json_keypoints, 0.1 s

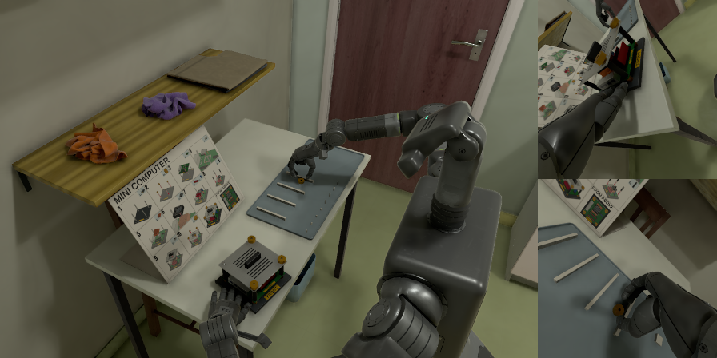R 509 -432 42, 0 0 -100, 98 19 0, 30, tips 15 24 124, 24 69 125, 6 69 125, -10 40 66, -21 39 59. L 425 193 -9, 20 0 -98, -35 93 -7, 30, tips 55 -104 74, 27 -144 97, 4 -153 102, -18 -145 97, -40 -123 85. Base. Camera 43 653 990, 37 -67 -64, -87 -49 0
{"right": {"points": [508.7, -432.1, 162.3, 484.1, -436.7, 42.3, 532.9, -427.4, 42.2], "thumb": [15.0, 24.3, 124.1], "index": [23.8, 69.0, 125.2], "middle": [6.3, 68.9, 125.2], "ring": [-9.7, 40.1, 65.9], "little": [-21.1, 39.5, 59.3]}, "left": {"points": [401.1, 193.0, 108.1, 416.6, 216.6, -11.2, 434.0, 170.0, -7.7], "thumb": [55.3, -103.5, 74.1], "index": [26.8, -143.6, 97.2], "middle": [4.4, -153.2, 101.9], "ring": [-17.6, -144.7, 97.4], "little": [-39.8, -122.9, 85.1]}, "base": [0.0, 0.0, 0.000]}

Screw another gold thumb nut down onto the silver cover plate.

{"right": {"points": [509.3, -431.3, 161.6, 484.6, -435.9, 41.7, 533.5, -426.7, 41.6], "thumb": [14.2, 24.4, 124.5], "index": [23.8, 69.2, 125.2], "middle": [6.1, 68.4, 125.3], "ring": [-9.5, 40.0, 66.4], "little": [-20.8, 39.5, 59.4]}, "left": {"points": [401.7, 189.8, 96.0, 415.4, 214.4, -21.9, 427.6, 181.8, -22.2], "index": [29.8, -136.1, 104.7], "middle": [6.4, -141.1, 113.9], "ring": [-17.5, -144.7, 97.4], "little": [-40.0, -122.3, 84.8]}, "base": [0.1, 0.0, 0.000]}
